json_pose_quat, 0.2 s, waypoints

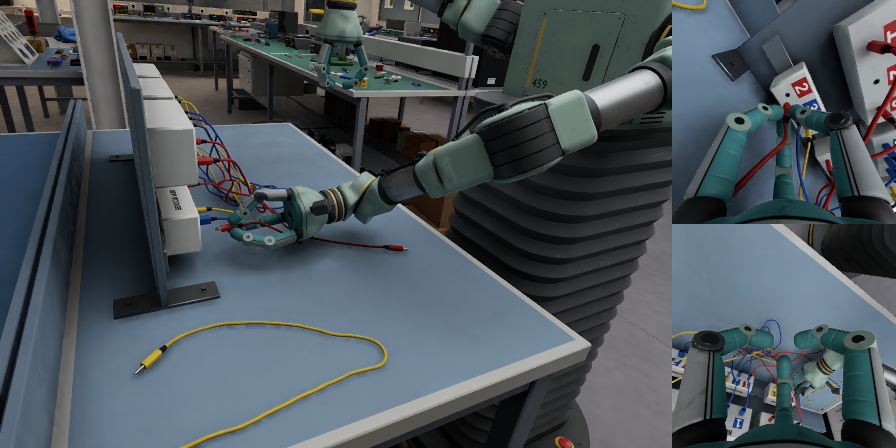R 447 -265 230, 0 0 -100, -1 100 0, 26, tips 0 -21 133, 18 10 133, -19 11 133. L 718 -37 57, 100 0 -10, 10 0 100, 5, tips 0 14 146, 9 -4 146, -7 -4 146. Base. Camera 861 564 384, -42 -79 -46, -90 43 8
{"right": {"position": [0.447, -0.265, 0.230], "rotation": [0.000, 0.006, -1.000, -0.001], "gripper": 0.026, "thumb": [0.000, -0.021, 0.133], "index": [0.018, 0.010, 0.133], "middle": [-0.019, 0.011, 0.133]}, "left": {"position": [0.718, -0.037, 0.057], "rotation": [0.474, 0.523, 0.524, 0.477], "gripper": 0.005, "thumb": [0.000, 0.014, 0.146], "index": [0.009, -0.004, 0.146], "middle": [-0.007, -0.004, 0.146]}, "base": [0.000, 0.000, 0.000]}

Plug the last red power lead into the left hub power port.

{"right": {"thumb": [0.000, -0.022, 0.132], "middle": [-0.018, 0.010, 0.133]}, "left": {"position": [0.730, -0.035, 0.057], "gripper": 0.000, "thumb": [0.001, 0.002, 0.140], "index": [0.000, 0.006, 0.140], "middle": [0.000, 0.002, 0.142]}}
